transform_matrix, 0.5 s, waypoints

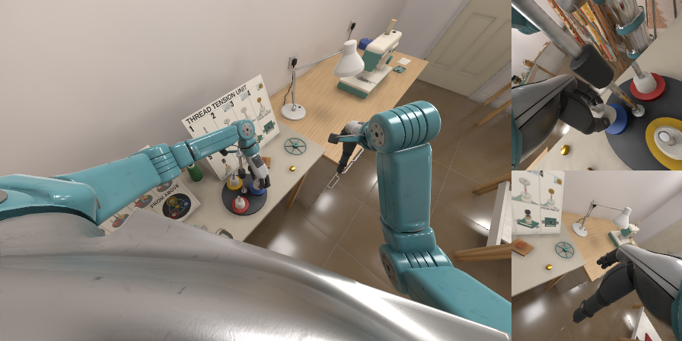R 456 -123 1143, 0 0 -100, 100 0 0, 96, tips 15 -12 123, 21 106 124, 4 106 125. L 407 110 928, 0 0 -100, 54 84 0, 28, tips 16 -25 124, 23 -68 125, 7 -68 125. Base. Head 17 58. Camera 89 21 1531, 51 16 -84, 30 -95 0
right matrix: 0.000 1.000 0.000 0.456 1.000 0.000 -0.001 -0.123 -0.001 0.000 -1.000 1.143; gripper: 0.096; thumb: 0.015 -0.012 0.123; index: 0.021 0.106 0.124; middle: 0.004 0.106 0.125
left matrix: -0.842 0.539 -0.001 0.407 0.539 0.842 -0.003 0.110 0.000 -0.003 -1.000 0.928; gripper: 0.028; thumb: 0.016 -0.025 0.124; index: 0.023 -0.068 0.125; middle: 0.007 -0.068 0.125
base: 0.000 0.000 0.000
head: 0.303 1.004

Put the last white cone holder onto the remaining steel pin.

right matrix: 0.000 1.000 0.000 0.456 1.000 0.000 0.000 -0.123 0.000 0.000 -1.000 1.143
left matrix: -0.849 0.529 0.002 0.407 0.529 0.849 0.001 0.110 -0.001 0.002 -1.000 0.907; gripper: 0.014; thumb: 0.016 -0.030 0.123; index: 0.023 -0.066 0.125; middle: 0.006 -0.065 0.124
